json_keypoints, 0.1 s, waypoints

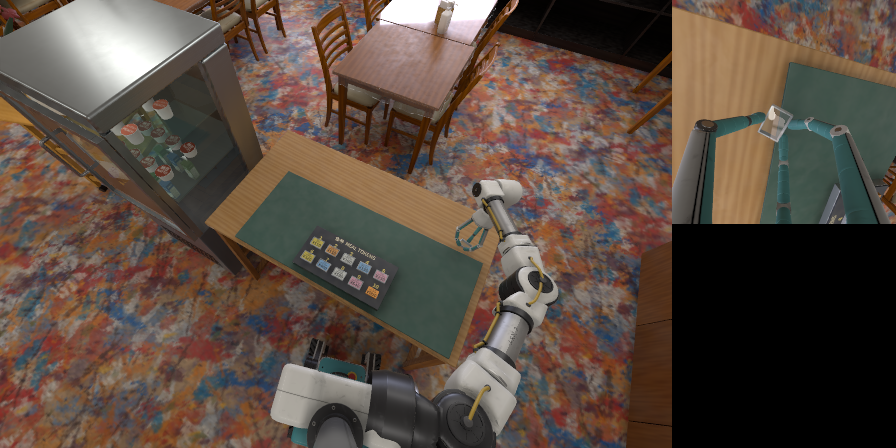R 640 -377 61, -24 9 -97, -77 58 25, 31, tips 0 -38 201, 12 6 200, -13 7 200. Base. Camera 51 6 1128, 47 11 -88, 23 -97 -1
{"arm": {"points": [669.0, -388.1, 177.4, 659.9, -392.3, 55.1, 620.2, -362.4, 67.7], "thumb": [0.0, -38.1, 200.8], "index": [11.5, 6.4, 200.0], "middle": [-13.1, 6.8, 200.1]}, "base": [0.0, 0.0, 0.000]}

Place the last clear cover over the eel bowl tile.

{"arm": {"points": [663.0, -381.5, 198.1, 648.3, -381.4, 77.5, 619.6, -359.8, 86.7], "thumb": [0.0, -28.4, 199.4], "index": [5.0, -0.6, 197.0], "middle": [-5.7, -1.3, 197.0]}, "base": [0.0, -0.7, 0.000]}
